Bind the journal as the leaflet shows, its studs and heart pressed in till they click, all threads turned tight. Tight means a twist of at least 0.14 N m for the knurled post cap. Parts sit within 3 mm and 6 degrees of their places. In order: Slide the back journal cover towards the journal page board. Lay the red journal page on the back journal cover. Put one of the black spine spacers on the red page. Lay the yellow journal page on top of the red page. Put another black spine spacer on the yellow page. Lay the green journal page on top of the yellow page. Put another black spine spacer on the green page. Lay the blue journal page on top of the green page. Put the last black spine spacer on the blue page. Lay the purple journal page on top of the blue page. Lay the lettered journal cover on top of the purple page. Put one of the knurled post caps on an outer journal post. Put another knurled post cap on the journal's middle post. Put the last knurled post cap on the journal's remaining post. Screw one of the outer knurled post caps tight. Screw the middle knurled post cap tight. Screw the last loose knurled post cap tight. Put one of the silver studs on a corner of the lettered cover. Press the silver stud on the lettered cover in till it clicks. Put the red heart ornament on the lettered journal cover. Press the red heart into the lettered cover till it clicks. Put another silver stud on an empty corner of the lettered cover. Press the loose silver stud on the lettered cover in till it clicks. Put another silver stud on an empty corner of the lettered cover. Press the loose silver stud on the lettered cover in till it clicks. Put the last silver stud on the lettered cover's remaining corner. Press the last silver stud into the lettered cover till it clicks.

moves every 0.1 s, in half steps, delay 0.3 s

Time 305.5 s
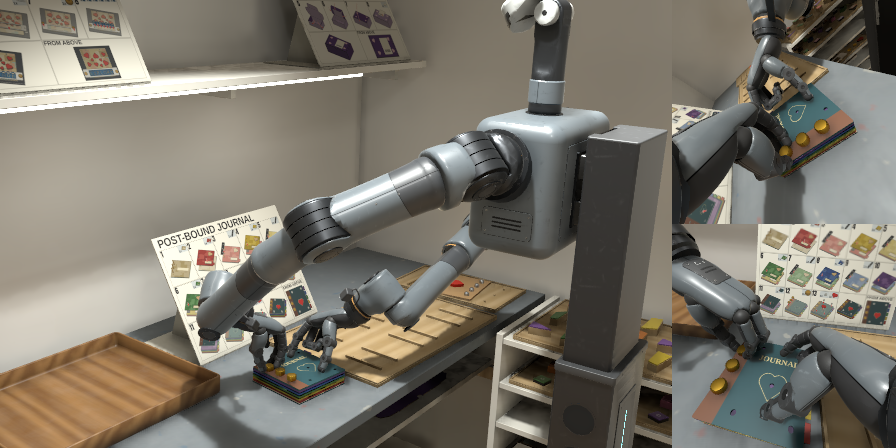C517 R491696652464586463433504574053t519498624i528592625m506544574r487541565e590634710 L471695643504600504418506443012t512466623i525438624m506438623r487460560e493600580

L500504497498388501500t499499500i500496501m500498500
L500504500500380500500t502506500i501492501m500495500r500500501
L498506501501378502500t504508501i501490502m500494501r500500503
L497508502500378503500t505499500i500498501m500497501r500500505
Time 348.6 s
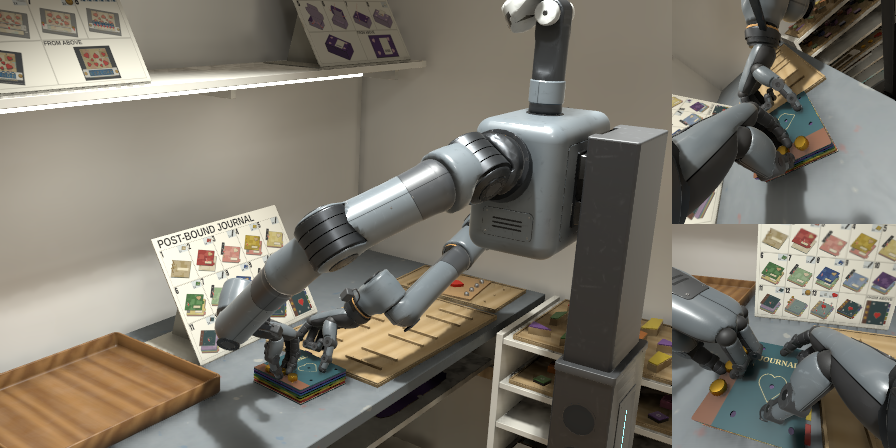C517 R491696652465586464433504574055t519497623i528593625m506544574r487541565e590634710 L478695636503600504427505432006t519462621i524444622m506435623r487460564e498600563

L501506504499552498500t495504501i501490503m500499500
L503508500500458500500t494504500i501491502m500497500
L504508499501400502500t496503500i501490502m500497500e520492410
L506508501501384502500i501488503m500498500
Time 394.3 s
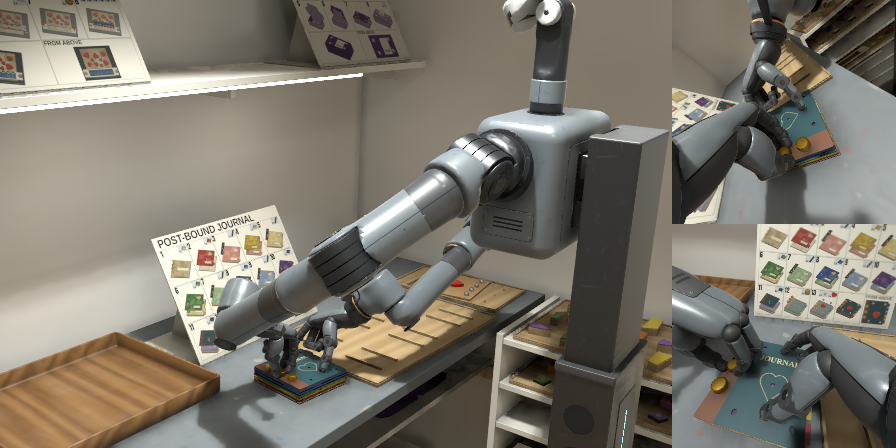C517 R491696652465586464433504574055t519498623i528595625m506544574r487541565e590635710 L477695638503600505439506421010t517465623i525440623m506438623r487459559e506608555

L502514499497552500500t500493498i500502500m500502499
L503514498497458500500t497500500i500499500m500499500r500501501
L504514495498402501500t496501500r500501501
L504514495500386500500t498501499i500496500m500498500
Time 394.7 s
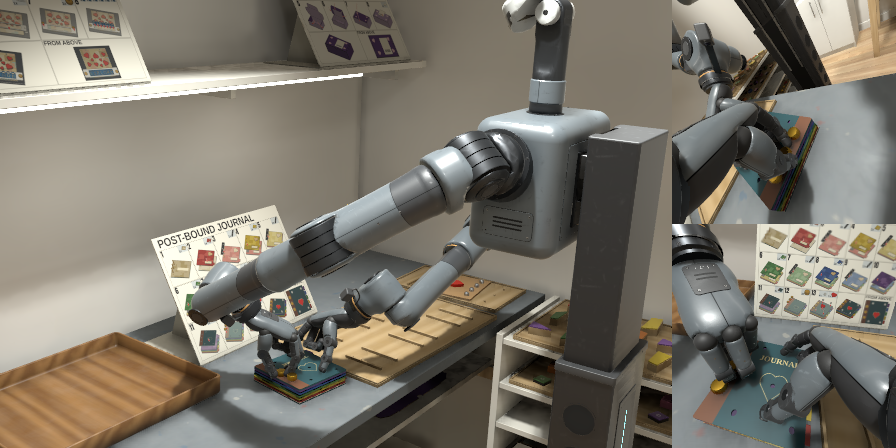C517 R491696653464586463433504574055t519497623i528594625m506544574r487541565e590635710 L477695638506600501401506488011t521467624i525440623m506439623r486458557e497609580

L502516499500380500500t500501500i500495501m500497501
L500516500498380501500t500497500i501493503m500496502r500501505
L500518500498386501500t501491498i500496502m500499501r500501508
R498516501 L500520497498394501500m500500501r500501506
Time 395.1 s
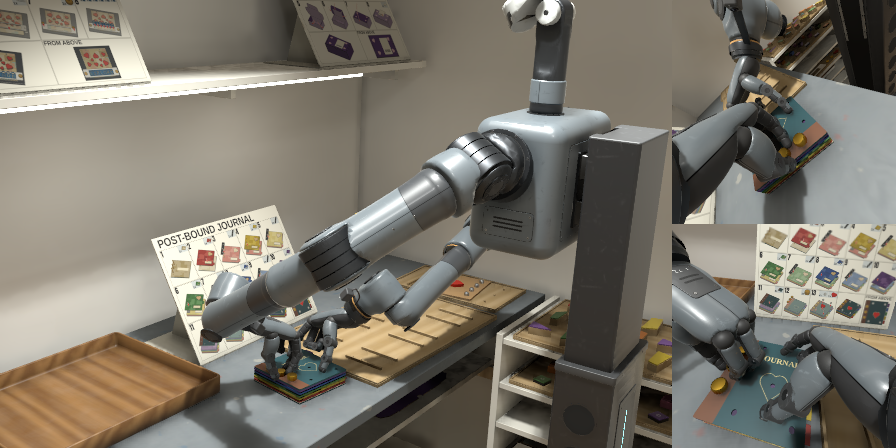C517 R491696652465586464433504574055t519498623i528595625m506544574r487541565e590635710 L478695638503600504439505421016t516470624i525440622m506437622r487459558e505608558

L499520498500430500500t503490497m500501500r500500502
L499520498502508499500t504491498i500497501m500502500r500499499
L496520498500570497500t507490498i500498501r500499498
L496520498500602497500t505489498m500503500
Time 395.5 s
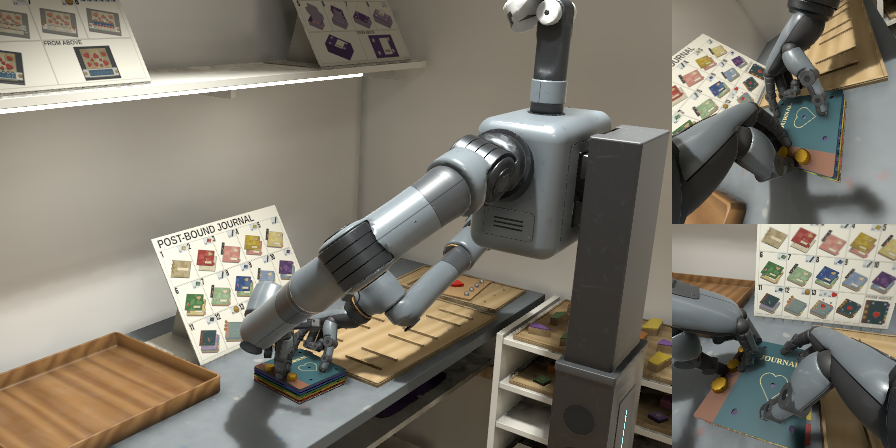C517 R491696652465586463433504574055t520498623i528595625m506544574r487541565e590635710 L478695638500600505506505400014t511468623i525440622m506435623r487460565e510602546

L499520498499616498500t502489497i500501500
L499520498499620498500t500489497i500502500m500503499r500500499
L498520501499622498500t500489497i500503500m500503499
L500518500499622498500t500487496m500503499r500500499
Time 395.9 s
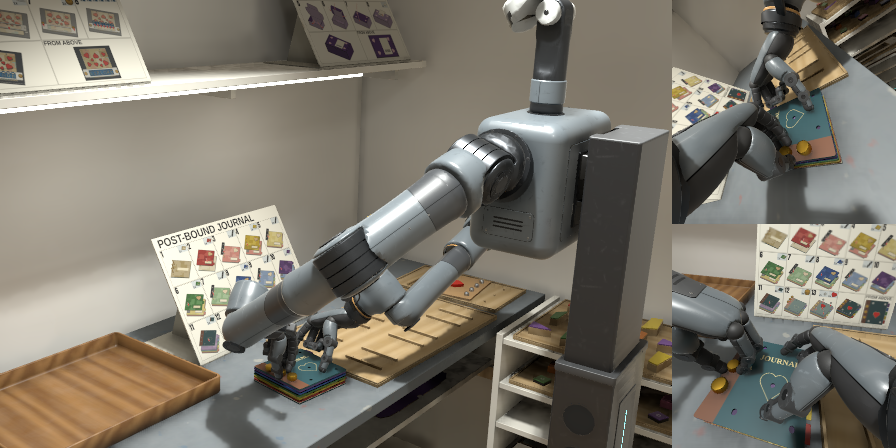C517 R491696652465586464433504574055t520498623i528595625m506544574r487541565e590635710 L478695638502600506454506412012t518466623i525437623m506437623r487459563e508607552

L500516500497610500500t499489496r500500499
L500516500497534500500t499496499i500501500m500501500
L502514496497444500500t496500500i500499500m500499500r500500501
R499516498 L505514494500396503500t496501500i500497500m500497500r500500501
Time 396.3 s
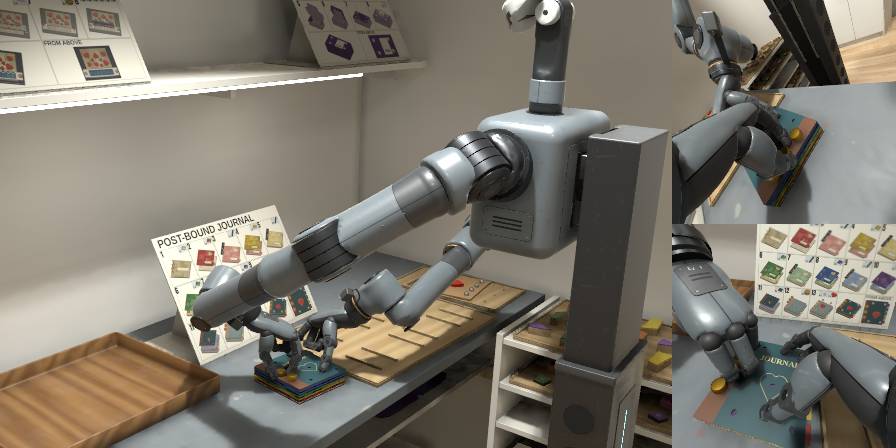C517 R491696653465586464434504575055t519497623i528595625m506544574r487541565e590635710 L477695638506600502401506488012t523466623i525438623m506438623r487459562e497609579

R499516498 L504514495500382503500t498502500i500495501m500497501
L500516497498380501500t500501500i501494501m500497501
L500518500500382500500t499500500i500494503m500496502r500501504
R498516501 L500520500500388500500t499499500i500497503
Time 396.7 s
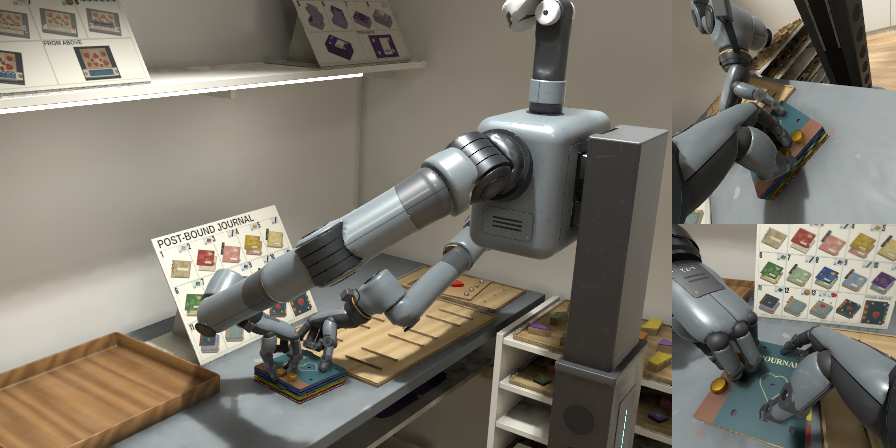C517 R491696652465586464434504575055t519498623i528595625m506544574r487541565e590635710 L478695638504600503426505433015t518469624i525440622m506436622r487459562e503609563

L502520499498396501500t500494498i500494502m500498501
L499522498500444500500t503479494i500501500m500506499r500500499e506478478
R497516502e496498501 L498522497502524499500t506467486i500507497m500513495r500500497
L496522498499584498500t509462483i499510496m500517494
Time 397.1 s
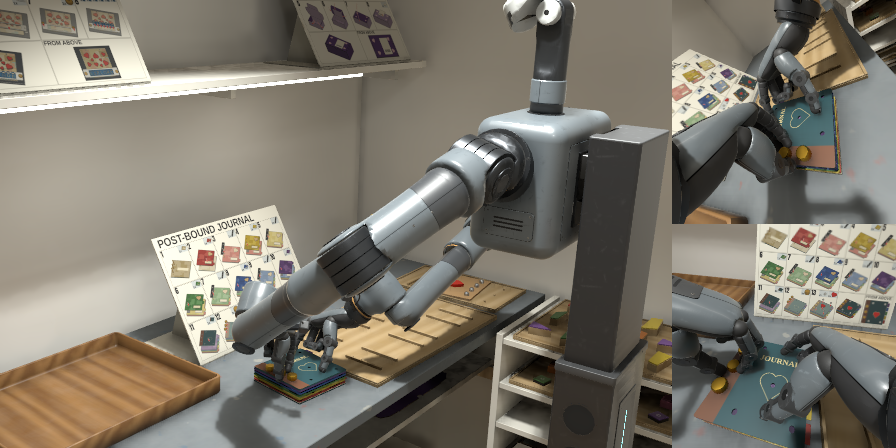C517 R491696652465586463433504574055t520498623i528596625m506544574r487541565e590635710 L478695638500600505500505400017t514470623i525440623m506433623r487460566e510603546

L496520498499610498500i499512496r500500497
L499520498500618497500t507468485r500500497
L500520500500622497500t505470486i499512497m500512495
L502520499499622498500t504471487i499511497m500511496r500500497
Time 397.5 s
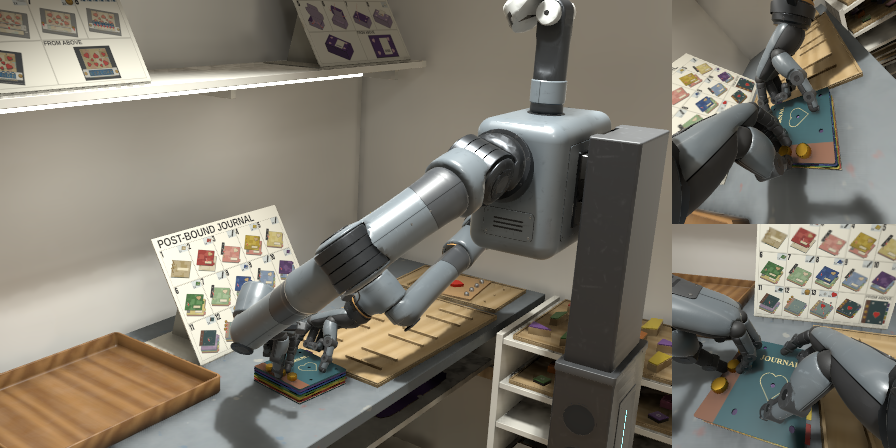C517 R491696652465586464433504574055t519498623i528595625m506544574r487541565e589634710 L477695638502600505458505410010t516464622i525438623m506437623r487460563e507606553

L503518500497622500500t504472488i499509497m500509496
L503516500497594500500t502482493i500506498m500506497
L504516499497506500500t498495498i500501499m500501499r500500501
R498516501 L505514494498424501500t495500499i500499500m500499500r500500502
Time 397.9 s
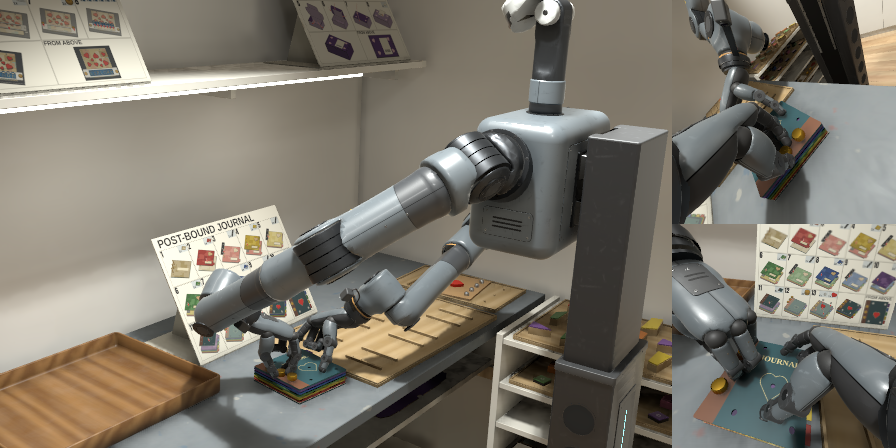C517 R491696653464586464433504575055t519497623i528595625m506544574r487541565e589634710 L477695638505600503403506475010t520465623i525439623m506438623r487460559e497609576

R499516498 L505514494500388500500t496501500i500497501m500498501
L504514495500382500500t499500500i500496502m500498501
R500516503 L502516499498382501500t500501500i500494502m500497501
L500518500498382501500t501501500i500495503m500496502r500500506
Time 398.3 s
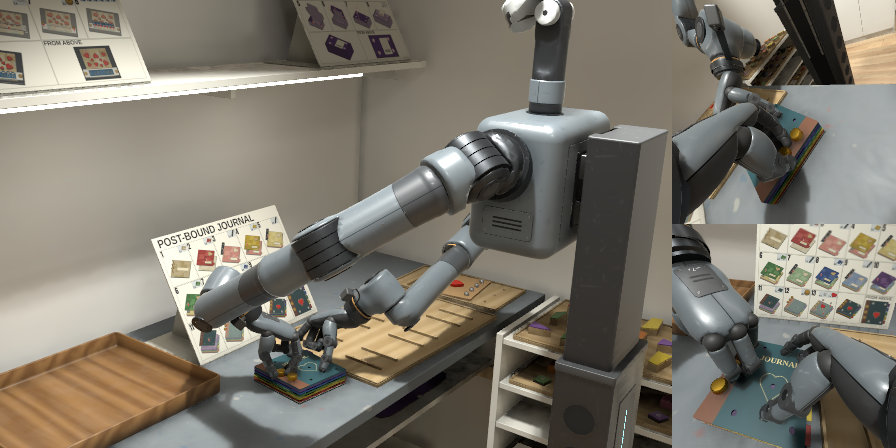C517 R491696652465586464433504575055t519497623i528595625m506544574r487541565e589634710 L478695638504600503417505445013t517468623i525440622m506437622r487460561e501609567

L500520500500390500500t502490498i500496502m500501501r500500505
L500520497500402500500t504476492i500503500m500508498r500499501
L498522497500466500500t506464484i499510496m500515494r500500497
L496522498499544498500t509464483m500515494r500500497
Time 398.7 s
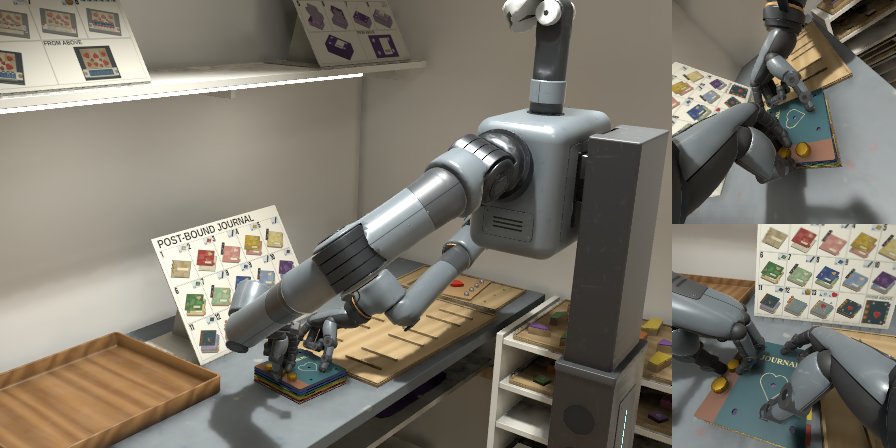C517 R491696652465586463433504574055t519498623i528595625m506544574r487541565e589634710 L478695638501600505487505401015t515469623i525440622m506435623r487460565e509604548

L495522496499590498500t510466484r500500497
L496520498500610497500t509469486i499510497m500513495r500500497
L499520498500618497500t506471487m500512495
L500520500499620498500t505472488i499510497r500500497
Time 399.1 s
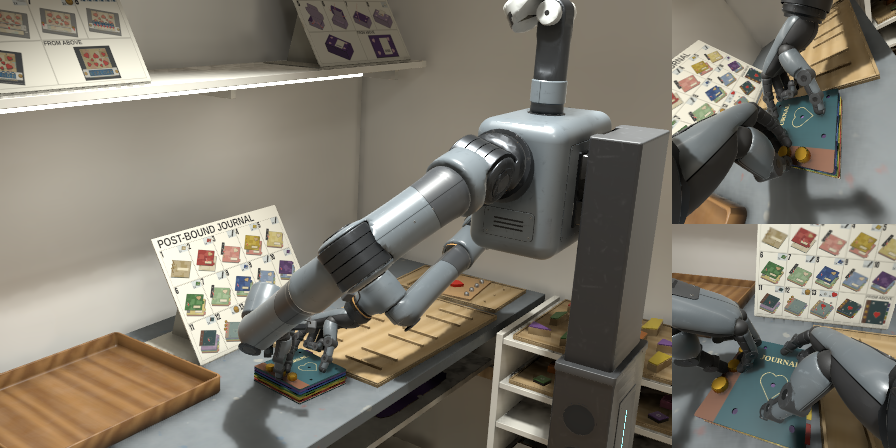C517 R491696652465586463433504574055t520498623i528595625m506544574r487541565e589634710 L478695638501600505473505404010t514464622i525439622m506437623r487460562e509605550

L502518499497600500500t504473489m500510496
L503518498497554500500t504474489i499509498m500509496r500499498
Lt503475490i499508498m500508497
R498516501 L504518495t502477491i499508498m500507497r500499499
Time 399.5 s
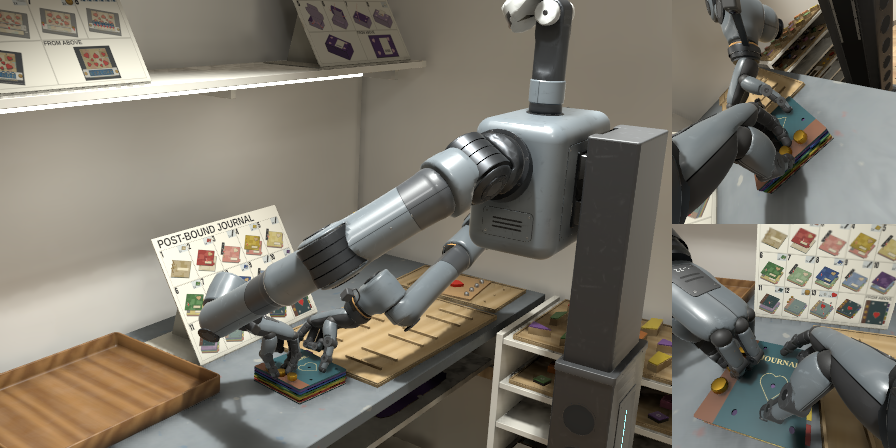C517 R491696653464586464433504574055t519497623i528594625m506544574r487541565e590634710 L477695638505600504415506447010t517465622i525439622m506439623r487460559e501609565

Lt501478491i499507498r500499499
R498516501 Lt501488496i500504499m500504498
Lt500499500i500501500m500501500r500500501
Lt500501500i500499500m500499500r500501501
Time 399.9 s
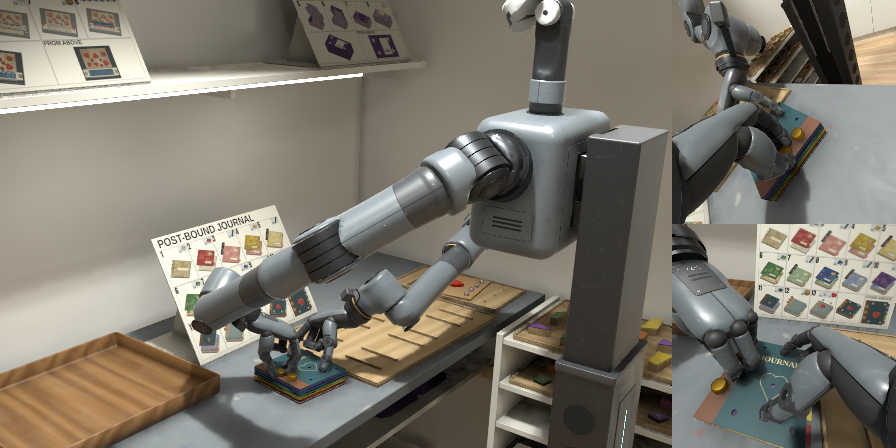C517 R491696653464586464433504574055t519497623i528594625m506544574r487541565e590634710 L477695638505600503409506459010t518465623i525438623m506439623r487458557e499609572

Lt500501500i500498500m500498500
Lt500501500i500496501m500497501
Lt500502500i500495501m500496501
Lt500509500i501489502m500491502r500501503
Lt499511500i501485503m500488502r500501505
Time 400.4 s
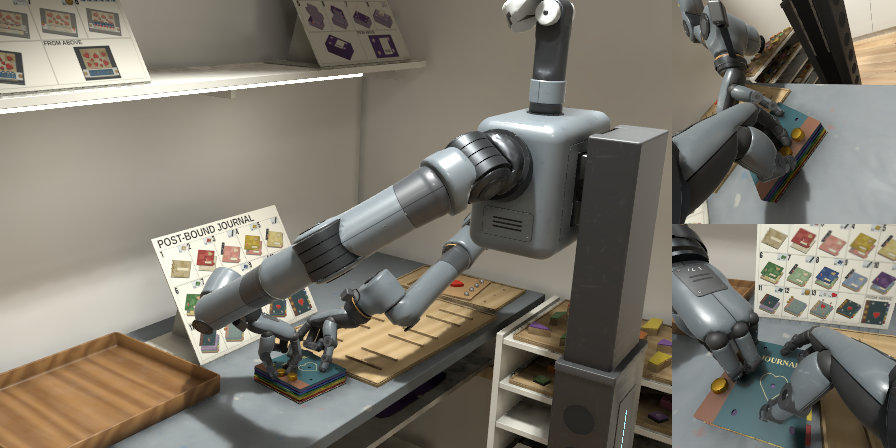C517 R491696653464586464433504574055t519497623i528594625m506544574r487541565e589634710 L477695638505600503409506459013t518468623i525439622m506438622r487459558e499609572

Lt499511500i502483503m500487503r500501506
L503516498t499503500i502481503m500488503r500500505
L503516498497488500500t499498501i501491503m500495503r500500504
R498516501 L504514499498456501500t500489499i500500502m500502501r500500501
L503514498498430501500t502479495i499509499m500509498r500499498
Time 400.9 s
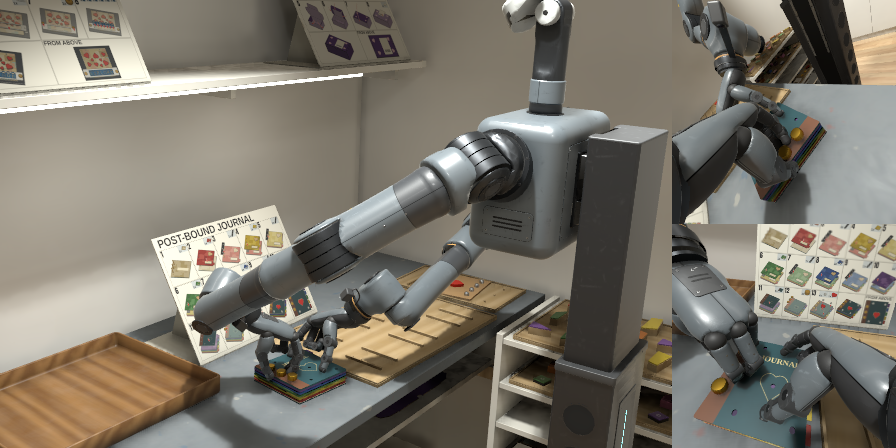C517 R491696652465586464433504574055t519497623i528594625m506544574r487541565e589634710 L477695638505600503409506459031t517479623i525432622m506431623r487460563e499609572

L500516497498422501500t503470490i499513497m500514496r500500497
L496516498498420501500t499507501i500498501m500499501r500500502
L498518501500420503500t499512503
L500520503500434503500t499510503i500496503
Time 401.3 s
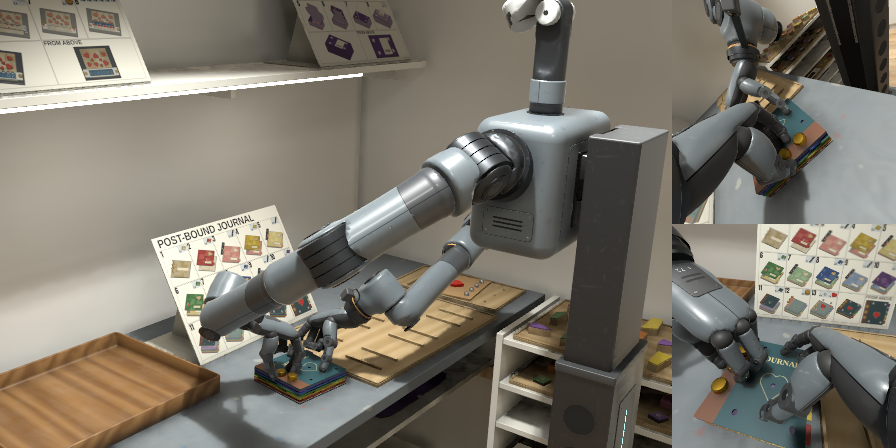C517 R491696652465586463433504574055t519498623i528595625m506544574r487541565e589634710 L478695637505600504429506430017t518467622i525433623m506434623r487459564e504608560

L499520498498466501500i500498502m500497502
Li500498502m500497502
Li500499502
Li500499502
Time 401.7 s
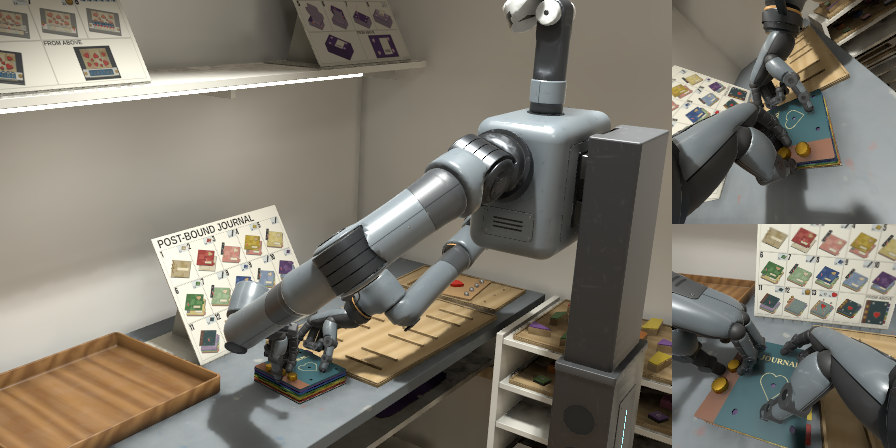C517 R491696652465586463433504574055t520498623i528595625m506544574r487541565e589634710 L478695638502600506473506404022t516475624i525439623m506433623r487460567e509606550

Li500500502
Li500501501
Li500501501
Lt501496500i500497501m500499501
Lt502483496i500503499m500505499r500500499
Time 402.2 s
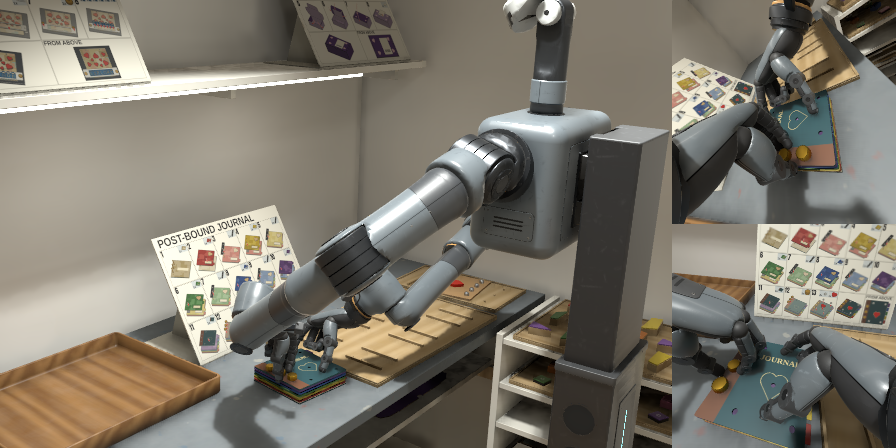C517 R491696652465586463433504574055t520498623i528595625m506544574r487541565e589634710 L479695639502600506474507404022t516476624i524442624m506432624r487460567e509606550

Lt503469490i499510496m500512496r500500497
L494522492t505461483i499516493m500518493
L495522494498512501500t505465484m500513494r500500497
L496522498498538501500t506465483i499517493m500513494r500500497
L496522498497560500500r500500497
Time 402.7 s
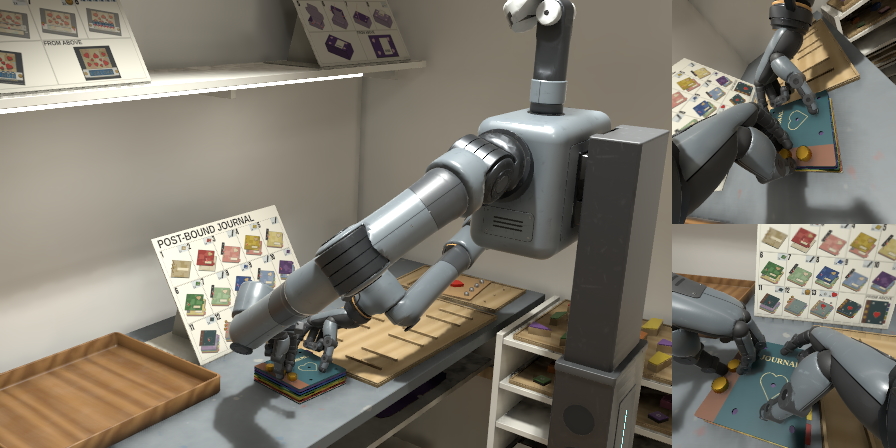C517 R491696652465586463433504574055t520498623i528595625m506544574r487541565e589634710 L478695638502600506474507404012t516469623i524443623m506438623r487460565e509606550

L495522496497566500500r500500497
L496522498498568501500
L496522498498568501500t503467484r500500497
L496522498498570501500
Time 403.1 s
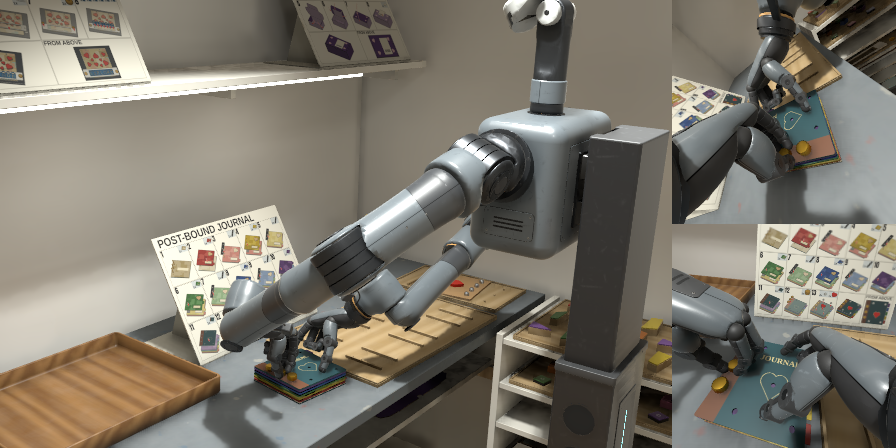C517 R491696652465586463433504574055t520498623i528595625m506544574r487541565e589634710 L478695638503600505452506413009t518466622i524443623m506439622r487460562e506607555

L496520498498570501500
L496520498498558501500t500481493i499510497m500506498
L498520497498532501500t500498500i500501500m500501500r500500501
Lt499501500i500499500m500499500
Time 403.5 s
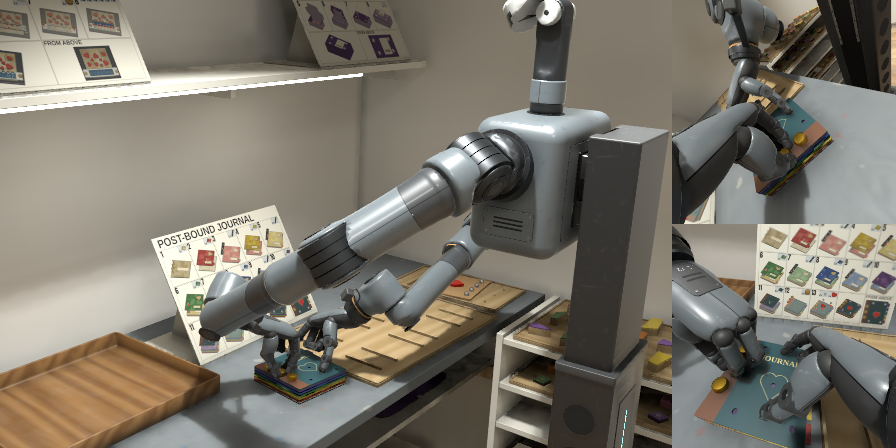C517 R491696652465586464433504574055t520498623i528595625m506544574r487541565e589634710 L478695638506600503413506451008t520466622i524443623m506440622r487460558e499609571

Lt499501500m500498500
L496520495t499500499i500497500m500497500
Lt499501499i500496500m500496500
L495520494t497507500i501489502m500492501r500500503
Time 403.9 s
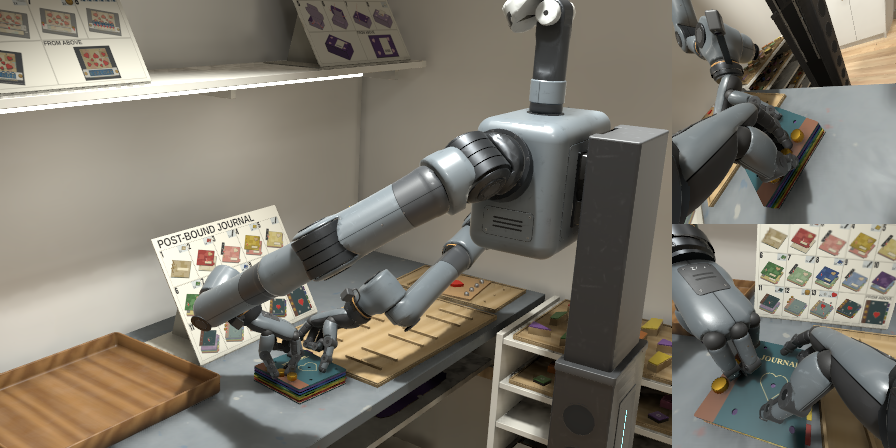C517 R491696652464586463433504574055t520498623i528595625m506544574r487541565e589634710 L478695638506600502405506469012t521469623i525442623m506439622r487460559e498609575

Lt496509501i501486503r500500505
Lt495509501i501484503m500493502r500500505
Lt498503500i502483503m500493502r500500504
R498516501 L502516496498484501500t499498500i501483503m500495503r500500503
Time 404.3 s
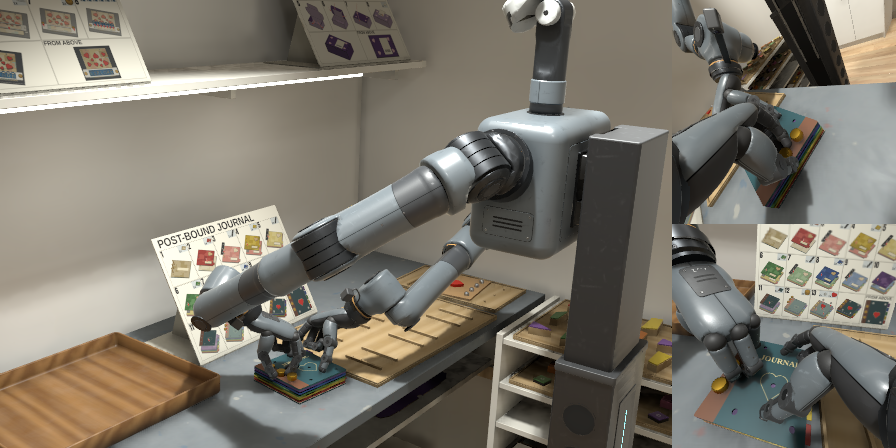C517 R491696652464586463433504574055t520498623i528595625m506544574r487541565e589634710 L477695638506600502405506469022t519475623i525440622m506434622r487460562e498609575

L505514496498450501500i501483503m500495503
R500516503 L506514498498424501500i501485503m500495503
L503516498498414501500
L500518500498412501500m500496503
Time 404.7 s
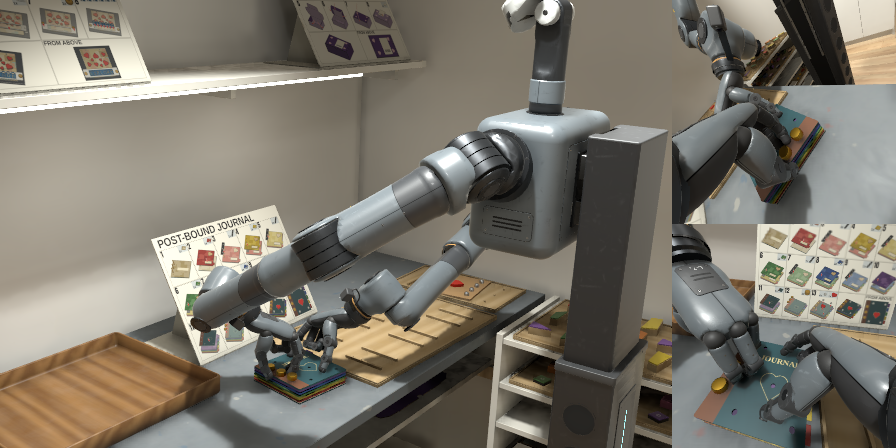C517 R491696652464586464433504574055t520497623i528594625m506544574r487541565e589634710 L477695638505600502409506459029t517477623i525432623m506431623r487460566e498609574

L499522498498412501500i500497501m500498502
L497524500498426501500t500496500i500504500m500504501
L495524496497460502500i499507499m500505500
R497516502 Li499509499m500505500
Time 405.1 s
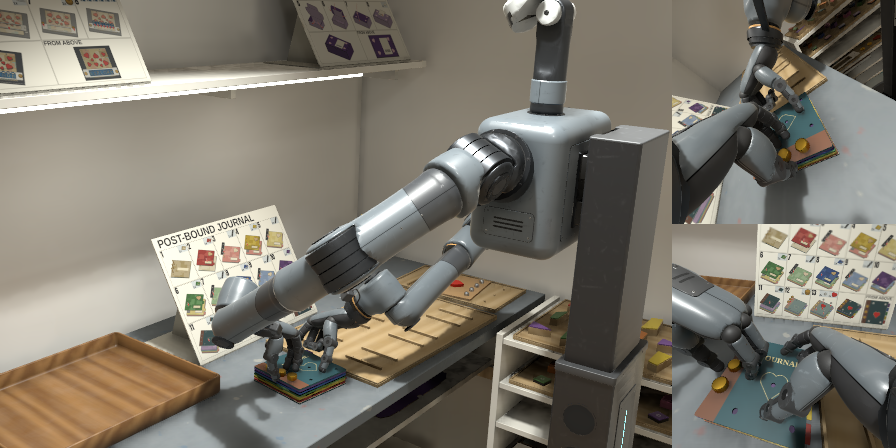C517 R491696652465586463433504574055t520498623i528595625m506544574r487541565e589634710 L478695638504600505450507414034t517476623i526421626m506428625r487460566e505608557

Lt501496500m500505500
Lm500505500
Lt500496500i499507499m500505500
Lt500496500m500505500
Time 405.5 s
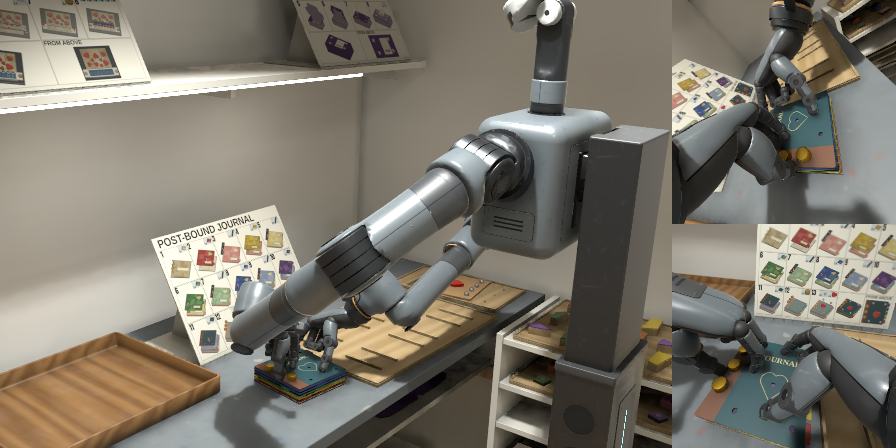C517 R491696652464586463433504574055t520498623i528595625m506544574r487541565e589634710 L479694639502600507474507404029t517474624i526425625m506432624r487460566e509606550

Lt500495500m500505501
R497516502 L496524491t500495500
Lt499494499i500505500m500504500
Lt499494499i500504500m500505500
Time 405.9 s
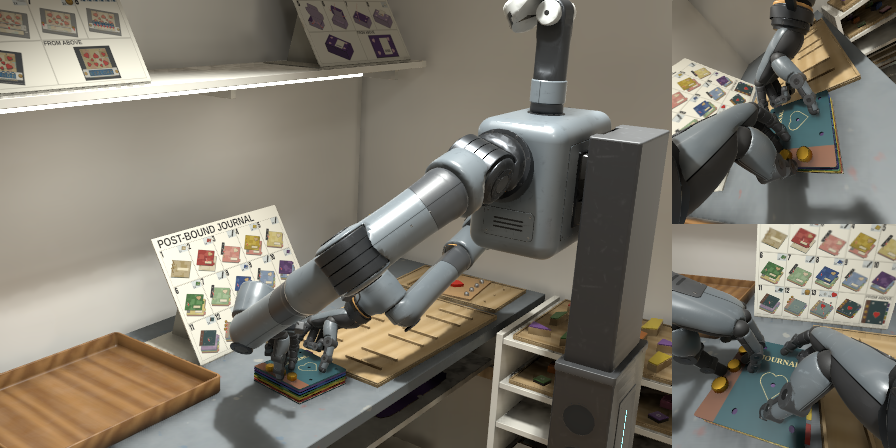C517 R491696652464586463433504574055t520498623i528595625m506544574r487541565e589634710 L478694639502600506474507404025t517473624i526428625m506437624r487460566e509606550

Lt500499499i500504500
Li500505500m500499500
Lm500499500
L496524491t500499500i500505500
Li499506500
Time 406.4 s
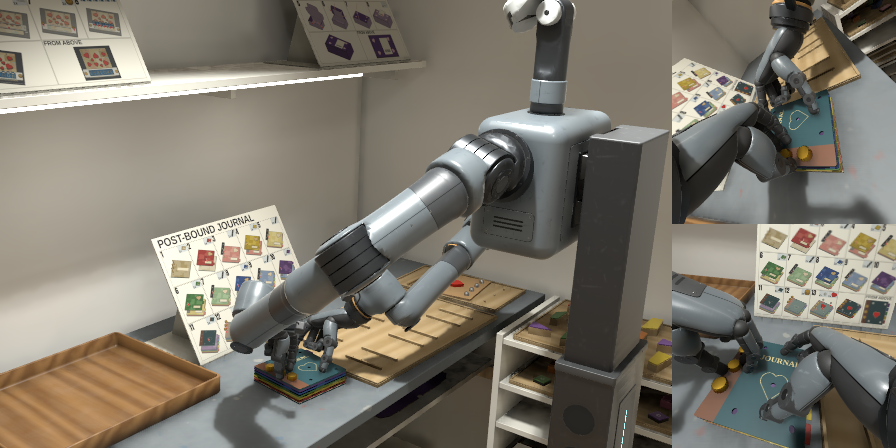C517 R491696652464586463433504574055t520498623i528595625m506544574r487541565e589634710 L478694639501600506474506404019t517471624i525433625m506439625r487460566e509605550

hold
Li499507499
Lt500499500i499508499
hold
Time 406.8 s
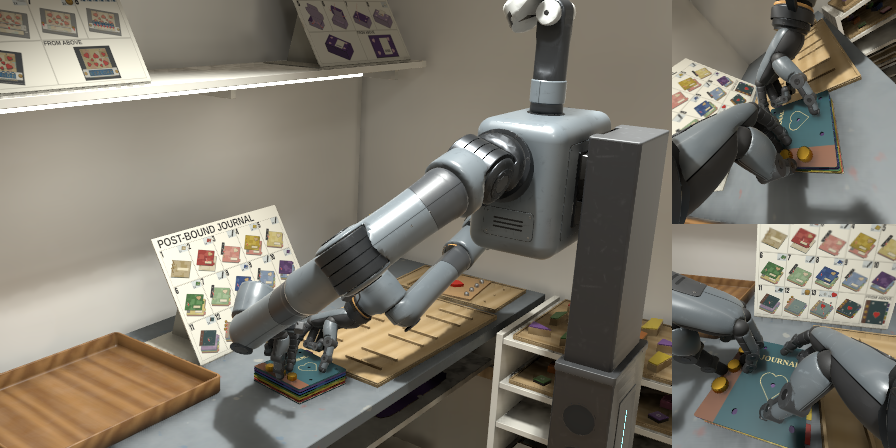C517 R491696652464586464433504574055t520498623i528595625m506544574r487541565e589634710 L478694639503600507474507404019t517472624i525435626m506438624r487460566e509606550

L496526491i499509499
L496526491i499510499
hold
Li499512498
Lt501485496i499512496m500505498r500500499
Lt503471490i498519492m500512495r500500497
Lt505459481i498526488m500517491
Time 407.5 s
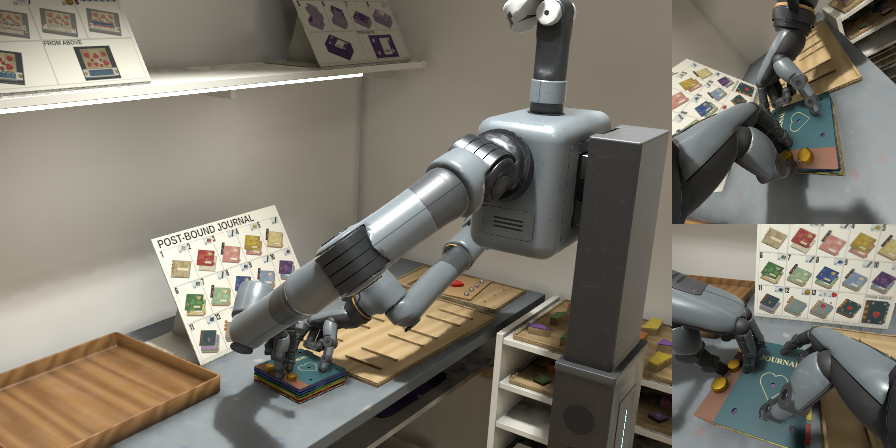C517 R491696652464586463433504574055t520498623i528595625m506544574r487541565e589634710 L479694639503600507474508404019t517474624i525438627m506438624r487460566e509606550

Lt505461482i498524489r500500497
L497524492497514502500r500500497
L497524492498538501500t506462483
L494524492497560500500t506463483m500515493r500500497
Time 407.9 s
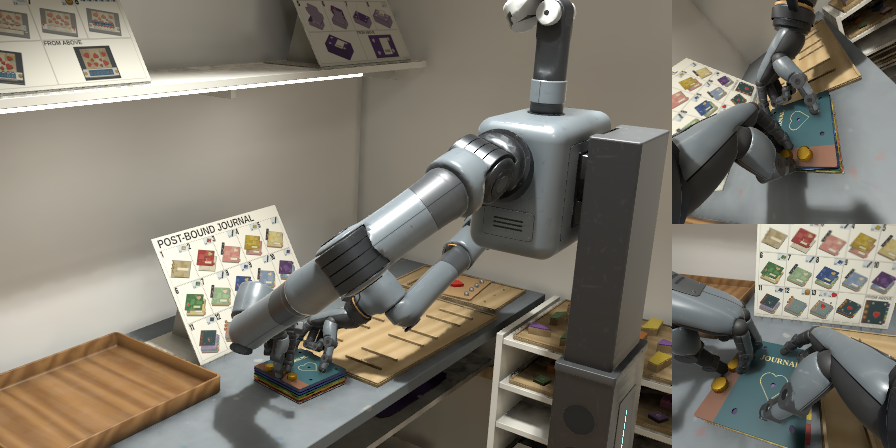C517 R491696652465586463433504574055t520498623i528595625m506544574r487541565e589634710 L478694639502600507474507404011t516470623i524445624m506441623r487460564e509606550

L495524494497568500500
L495524494498568501500r500499497
L494522495498568501500
L494522495498570501500
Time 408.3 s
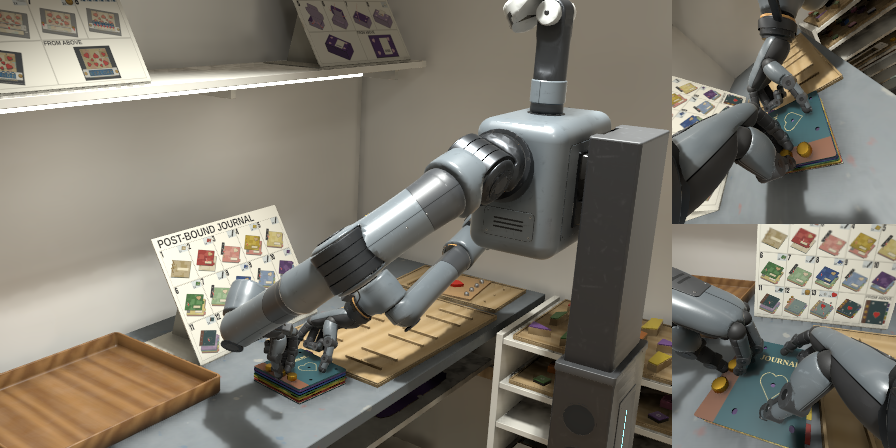C517 R491696652464586464433504574055t520498623i528595625m506544574r487541565e589634710 L478694638503600506452507413009t517469623i524445624m506441623r487460561e506607555

L495522496498570501500r500499498
L495522496497556502500
L495522496497530502500
hold
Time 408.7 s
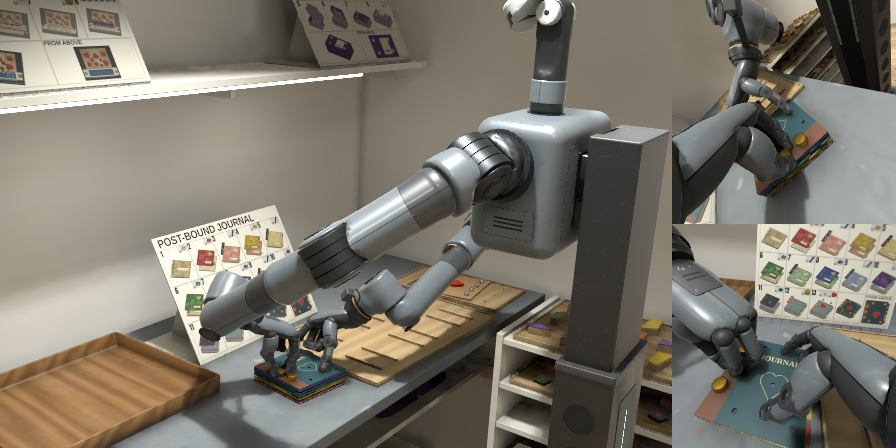C517 R491696652464586464433504574055t520498623i528595625m506544574r487541565e589634710 L478695638506600504413507452009t517469623i524445624m506442623r487459558e499609571

L496522495498504501500
R498516504
Lt501478492i499511496m500508496
Lt500498500i500501500m500501500
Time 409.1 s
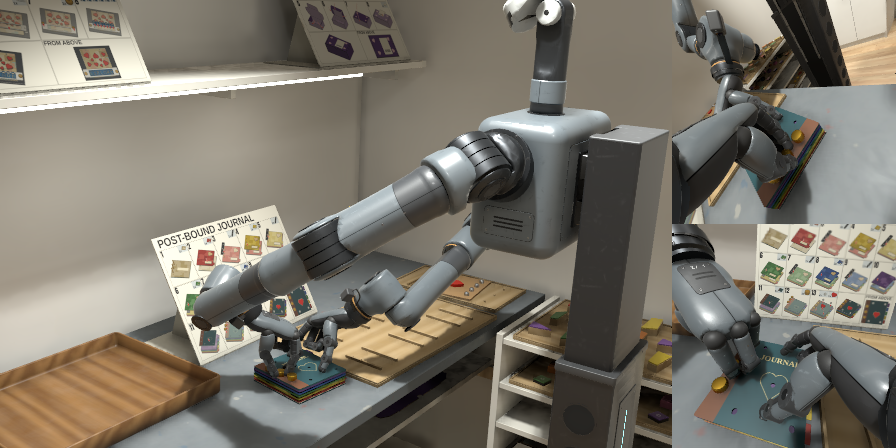C517 R491696652464586464433504575055t520498623i528595625m506544574r487541565e589634710 L478695638506600502405506468009t519469623i524444624m506443623r487458556e498609575

Lt500501500i500499500m500499500
Lt500501500i500498500m500498500
Lt500501499i500497500m500498500
Lt500502500i500496501m500497500
Lt498507499i501486501m500491500r500501503
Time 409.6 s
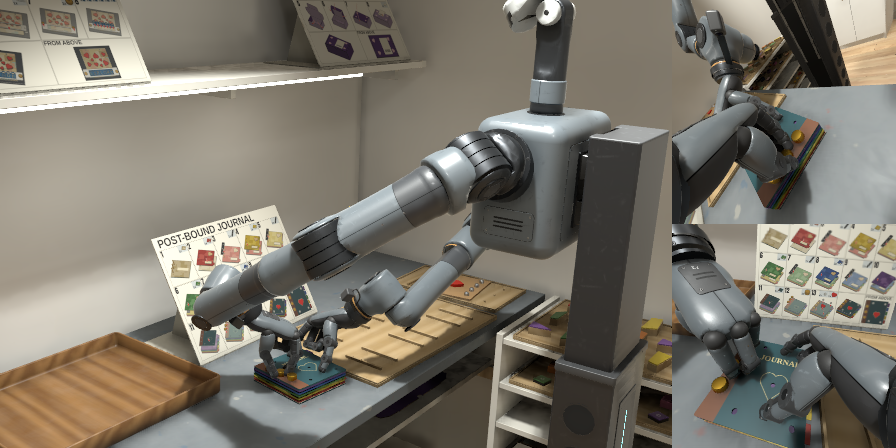C517 R491696652464586463433504574055t520498623i528595625m506544574r487541565e589634710 L478695638506600502405506469012t520471624i524444624m506442623r487458556e498609575

Lt497508500i502482501m500487501r500501505
Lt497507500i502480501r500500507
Lt498501500i502480502m500491502r500501506
L503516498500486500500t499497500i501484503m500493503r500501505
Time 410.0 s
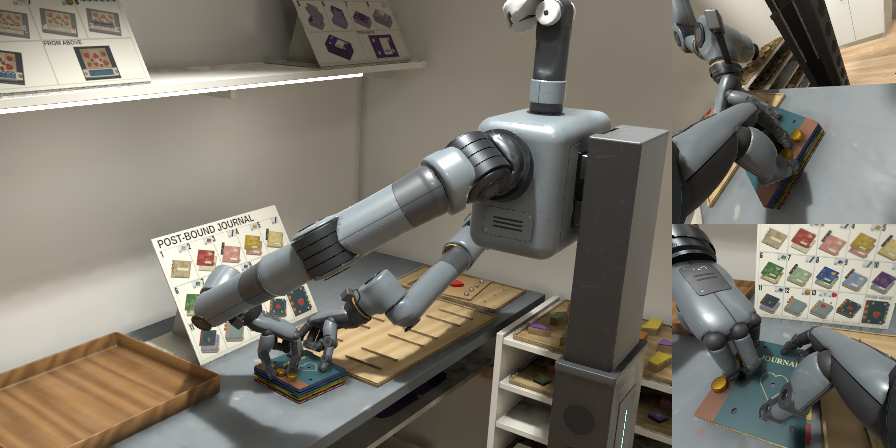C517 R491696652464586463433504574055t520498623i528595625m506544574r487541565e590634710 L478695638506600502405506469020t519475623i525442622m506437623r487459558e498609575

L503514498498450501500i501487503m500493503
L503514498498424501500m500494503r500500502
L503514498498414501500i501492502m500495503
L502518499498412501500i500495502
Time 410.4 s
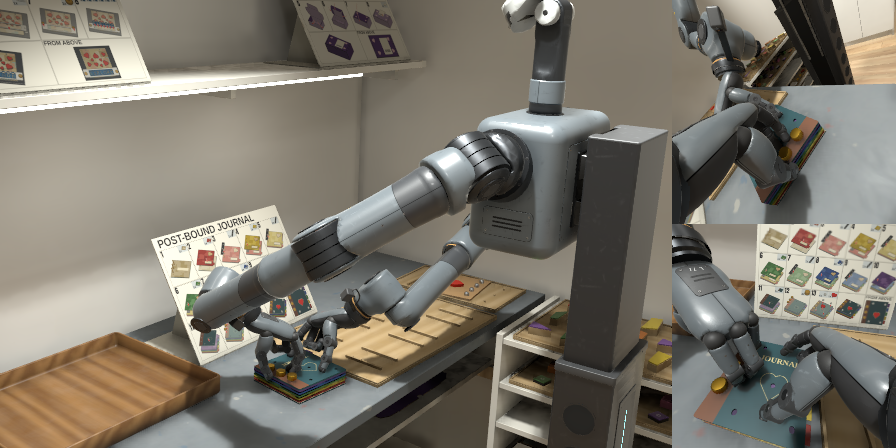C517 R491696653464586464433504574055t520497623i528594625m506544574r487541565e590634710 L477695638505600503412506454032t517477623i526427623m506430623r487460566e499609570

L497520500497410502500i500499501
L496522498497426502500t500496500i500503500m500503501
L495524496497460502500i499507499m500505500
Li499507499
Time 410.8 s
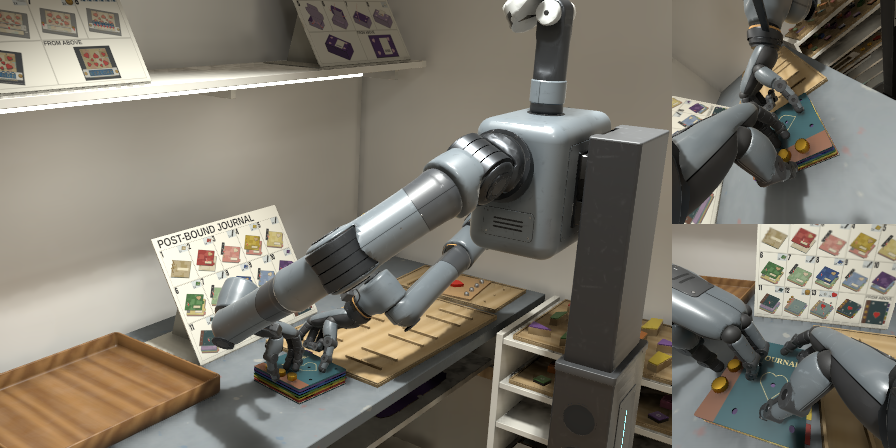C517 R491696652465586464433504574055t520498623i528595625m506544574r487541565e590634710 L479695638504600505450507413035t517476623i526422625m506427624r487460567e505608557

Lt501497500i499506499m500505500
Lm500505500
Li500505500
Lt500496500m500504500
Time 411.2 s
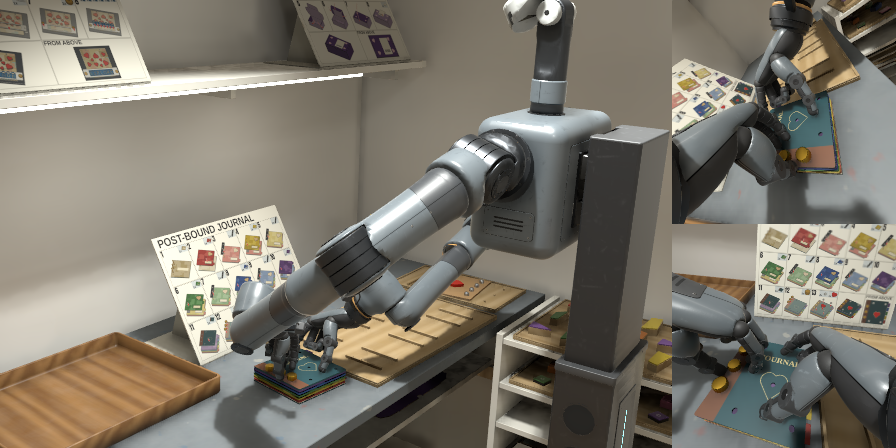C517 R491696652464586463433504574055t520498623i528595625m506544574r487541565e589634710 L479695639502600507474507404030t517475623i526426625m506430624r487460567e509606550

Lm500504500
R497516502 L494524492i499506500m500504500
Lt499495500m500504501
Lm500504501
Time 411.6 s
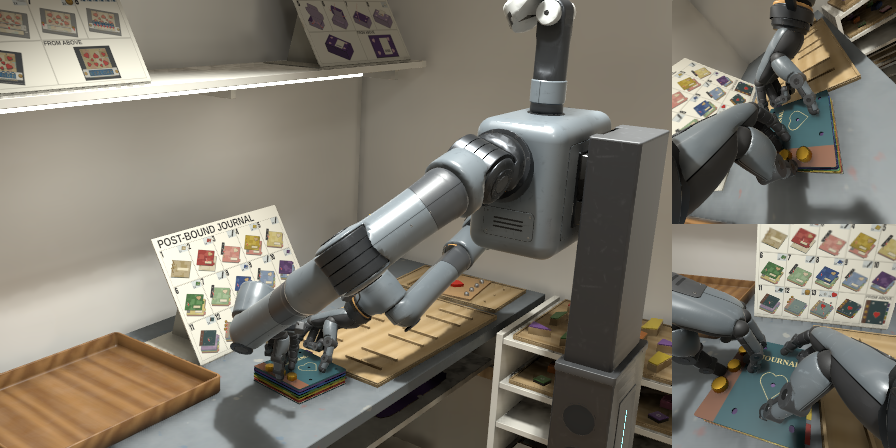C517 R491696652464586463433504574055t520498623i528595625m506544574r487541565e590634710 L478694639502600506474507404027t517474624i526427625m506434624r487460567e509606550

L494524492t500495499i499508499m500505500
Lt500494499i499508499m500505500
Lt500499500m500505500
Li499507500m500500499
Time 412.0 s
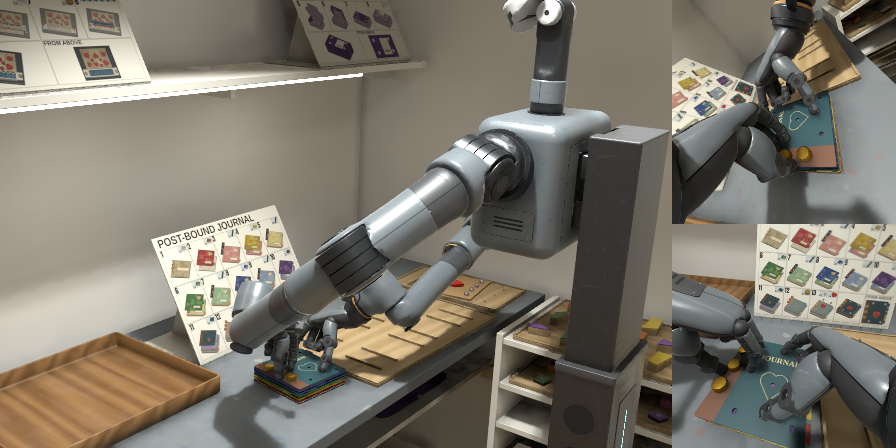C517 R491696652464586463433504574055t520498623i528595625m506544574r487541565e589634710 L478694639502600506474507404022t517472624i526429625m506438625r487460567e509606550

Li499506500m500499500
Li499506500
Li499508499
Li499508499
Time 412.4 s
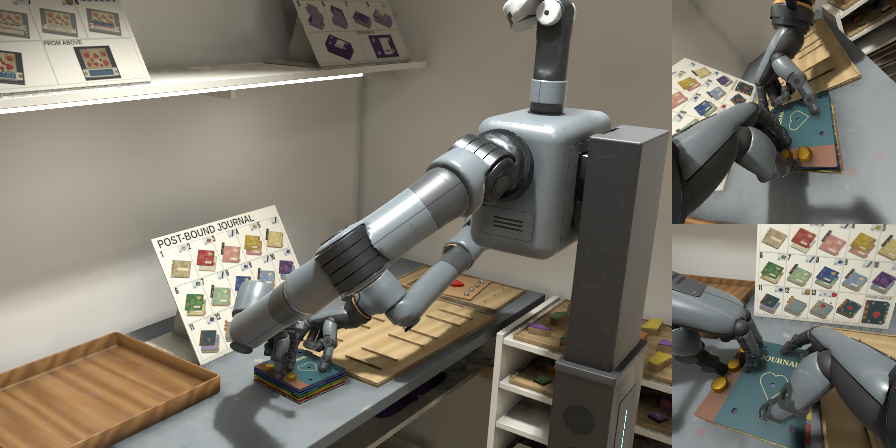C517 R491696652464586463433504574055t520498623i528595625m506544574r487541565e589634710 L478694639502600506474507404019t517471624i525434625m506439624r487460567e509605550

R498516504 L497526492i499509499
Li499509499
Li499510499
Lt500498499i499511498
Lt500495499i499509498
Lt501482495i499513495m500506497r500500499
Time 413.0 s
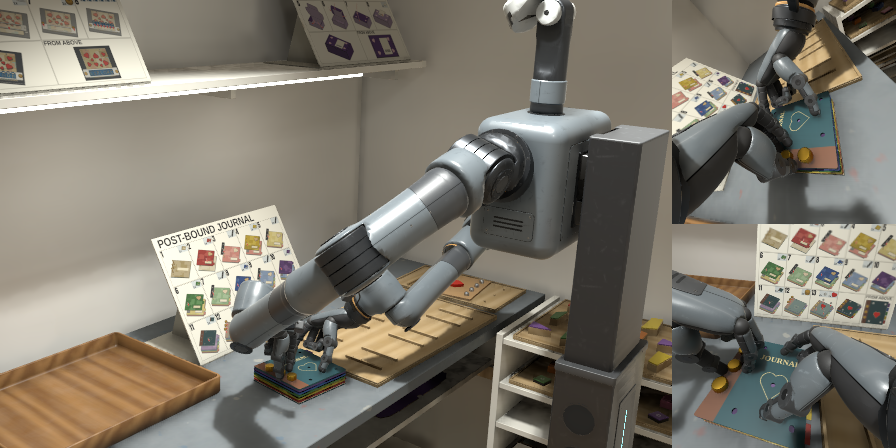C517 R491696652464586463433504574055t520498623i528595625m506544574r487541565e589634710 L478694639503600507474507404019t517473624i525437626m506438625r487460567e509606550

Lt503468489i498520492m500513494r500500497
Lt505458481i498526489m500517492
Lr500500497
L497524492498514501500m500516492r500500497
